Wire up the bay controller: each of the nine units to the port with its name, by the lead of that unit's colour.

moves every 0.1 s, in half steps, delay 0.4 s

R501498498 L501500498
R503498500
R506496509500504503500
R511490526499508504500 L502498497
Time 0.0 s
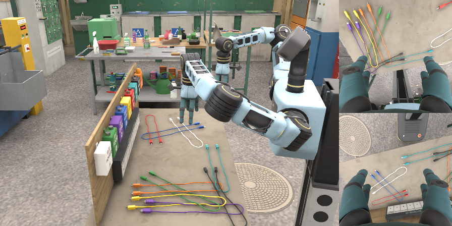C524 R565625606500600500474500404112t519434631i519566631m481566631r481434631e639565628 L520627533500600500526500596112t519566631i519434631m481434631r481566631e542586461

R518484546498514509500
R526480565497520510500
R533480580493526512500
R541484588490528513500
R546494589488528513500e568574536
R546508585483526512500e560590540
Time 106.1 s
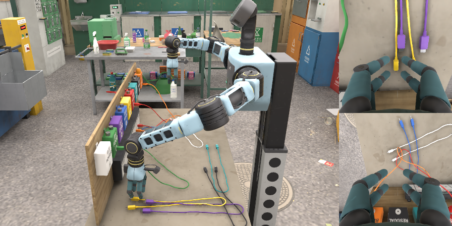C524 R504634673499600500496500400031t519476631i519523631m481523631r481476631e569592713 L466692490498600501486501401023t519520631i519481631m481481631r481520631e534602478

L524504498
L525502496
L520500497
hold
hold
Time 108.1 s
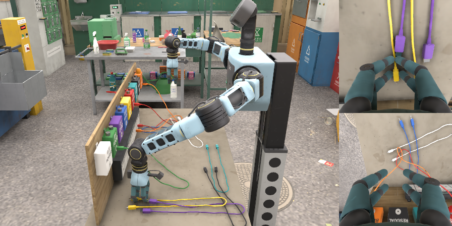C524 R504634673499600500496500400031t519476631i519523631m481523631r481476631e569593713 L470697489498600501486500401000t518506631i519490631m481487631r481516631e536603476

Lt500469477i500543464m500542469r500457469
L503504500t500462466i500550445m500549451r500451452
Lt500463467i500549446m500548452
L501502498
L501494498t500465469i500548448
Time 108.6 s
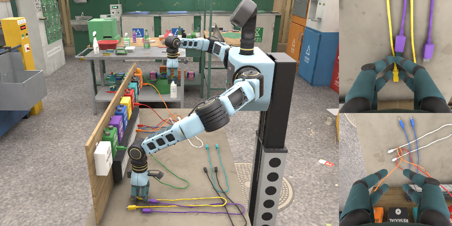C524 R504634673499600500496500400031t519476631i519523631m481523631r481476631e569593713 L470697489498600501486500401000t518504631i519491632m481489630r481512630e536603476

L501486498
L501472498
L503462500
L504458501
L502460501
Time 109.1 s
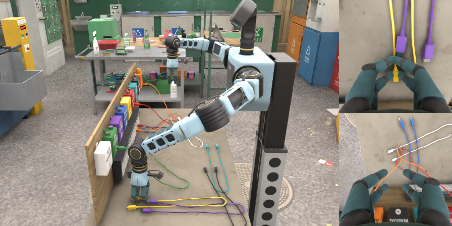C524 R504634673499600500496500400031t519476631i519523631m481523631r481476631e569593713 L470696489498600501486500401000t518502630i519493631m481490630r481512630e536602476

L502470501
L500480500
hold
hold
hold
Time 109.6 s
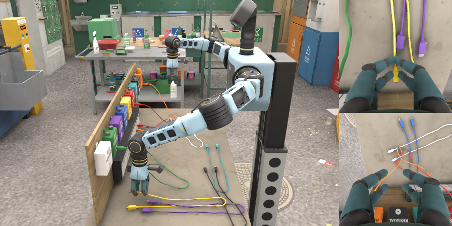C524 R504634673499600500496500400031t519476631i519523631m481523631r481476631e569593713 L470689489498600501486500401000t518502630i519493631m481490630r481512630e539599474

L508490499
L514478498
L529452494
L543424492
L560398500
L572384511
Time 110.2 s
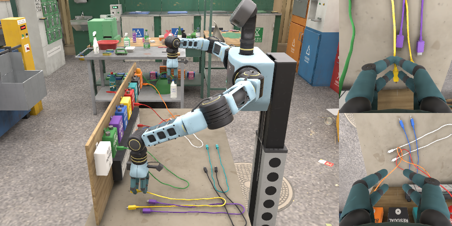C524 R504634673499600500496500400031t519476631i519523631m481523631r481476631e569593713 L471687489498600501486500401000t518502630i519493631m481490630r481512630e540598473

L576384539
L572392564
L557400588
L537410600500500497500
L512434611e450466523
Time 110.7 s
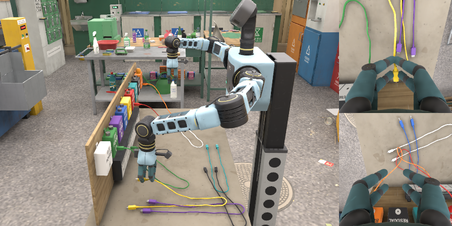C524 R504634672499600500496500400031t519476631i519523631m481523631r481476631e569593713 L481668489497600501486500401000t518502630i519493631m481490630r481512630e555594464

L491464618500498497500e426468535
L476510622e407474550
L469552624501496498500e396490565
L468586623501496498500e398502573
L468604619
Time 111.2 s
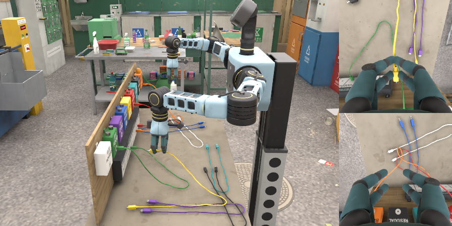C524 R504634673499600500496500400031t519476631i519523631m481523631r481476631e569593713 L489650509497600500486499401000t518502630i519493631m481490630r481512630e552589466

L468612616503498500500
L466614612503498500500
L460606603
L454594588502498501500
L450570563
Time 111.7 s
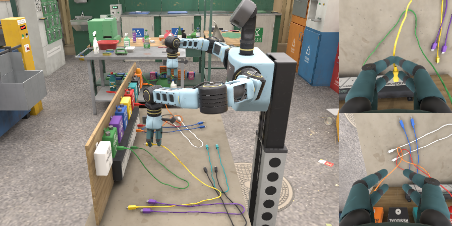C524 R504634673499600500496500400031t519476631i519523631m481523631r481476631e569593713 L482663535499600499489499401000t518502630i519493631m481490630r481512630e530590482

L450548540
L460528520
L472514507
hold
hold
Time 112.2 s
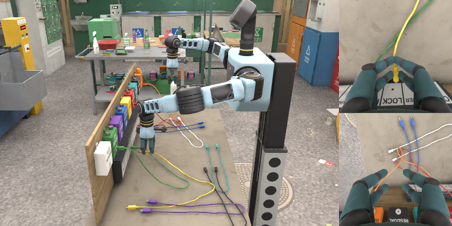C524 R504634673499600500496500400031t519476631i519523631m481523631r481476631e569593713 L472683554500600499490499400000t518502630i519493631m481490630r481512630e517600501

hold
hold
hold
hold
hold
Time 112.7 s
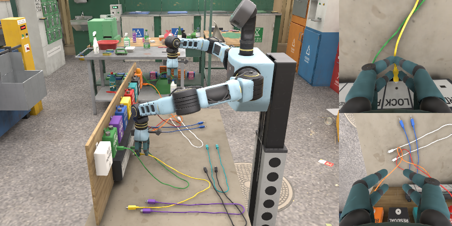C524 R504634673499600500496500400031t519476631i519523631m481523631r481476631e569593713 L467686556499600500490500400000t518502630i519493631m481490630r481512630e516601504

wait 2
L490500497500498503500
L478502499501498506500
L476502499501498506500
L480500500
L486500499
L490498500
L490498500
L491498498
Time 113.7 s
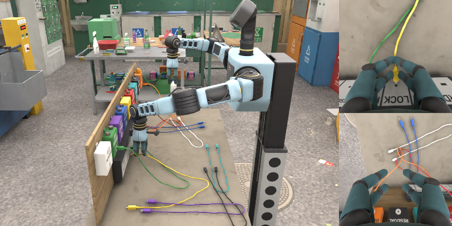C524 R504634673499600500496500400031t519476631i519523631m481523631r481476631e569593713 L463686556497600500491500400000t518502630i519493631m481490630r481512630e516602506

L490500500
L488500499
L486500499
L484500498
L481500498
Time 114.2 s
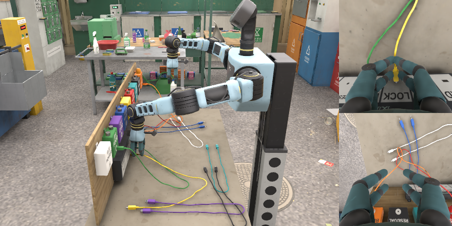C524 R504634673499600500496500400031t519476631i519523631m481523631r481476631e569593713 L462686556497600500491500400000t518502630i519493631m481490630r481512630e515603507

L478500499
hold
hold
L492500497
L497500498
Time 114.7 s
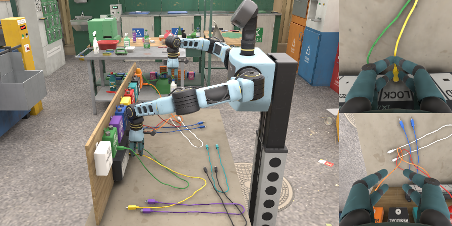C524 R505634673498600500496500400031t519476631i519523631m481523631r481476631e568593713 L460686556497600500491500400000t518502630i519493631m481490630r481512630e515604509

L497500498
hold
hold
hold
L502500497
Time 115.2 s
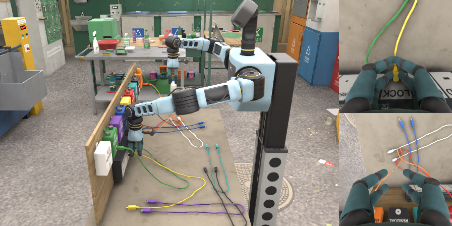C524 R504634673499600500496500400031t519476631i519523631m481523631r481476631e568593713 L460686556497600500491500400000t518502630i519493631m481490630r481512630e515603509

L507500498
L510500497
hold
hold
hold
Lt500466470i500547449m500547453r500453453
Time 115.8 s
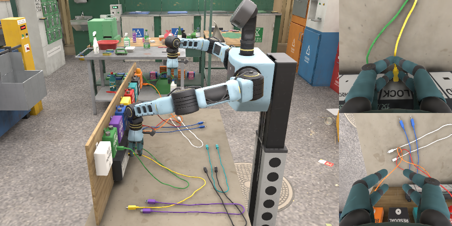C524 R504634673499600500496500400031t519476631i519523631m481523631r481476631e569593713 L460687556496600500491500400000t518502630i519493631m481490630r481512630e515603508

Lt500476481i500539466m500539469r500460469
Lt500498495i500513490m500515491r500484491
Lt500516501i500490500m500493500r500506500
Lt500518501i500484501m500489500r500509500
Li500484502m500489501r500509501
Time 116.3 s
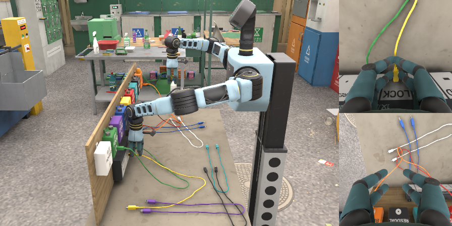C524 R504634673499600500496500400031t519476631i519523631m481523631r481476631e569593713 L460687556496600500491500400000t518502630i519493631m481490630r481512630e515603507

Lt500506501i500491501m500493501r500506501
Li500498500m500498500r500502500
hold
Lm500501500r500499500
hold
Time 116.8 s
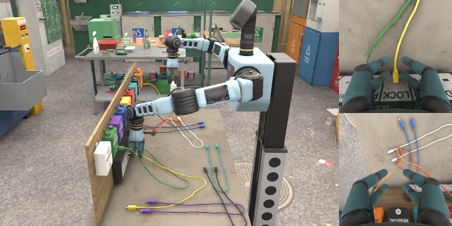C524 R504634673499600500496500400031t519476631i519523631m481523631r481476631e569593713 L461687556497600500491500400026t518521631i519479631m481479631r481521631e515603507

L504494498
L510488497
L519474492
L530460483
L547440460
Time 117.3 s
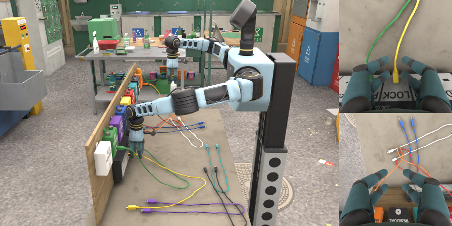C524 R504634673499600500496500400031t519476631i519523631m481523631r481476631e569593713 L461686556497600500491500400025t518521631i519480631m481480631r481520631e515603507

Re497500500 L561424438500502500500e538450416
L572412414501504498500e556448399
L581406398e574452391
L584404388500504497500e594460388
L585408386500504497500e605472396
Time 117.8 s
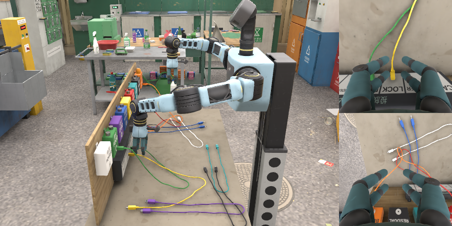C524 R504634673499600500496500400031t519476631i519523631m481523631r481476631e569593713 L468677551496600500491500400025t518521631i519480631m481480631r481520631e519596497

Re500496497 L584428388500504497500
L580454393500504497500
L567498398498506496500
L550536400
L529560392498504496500
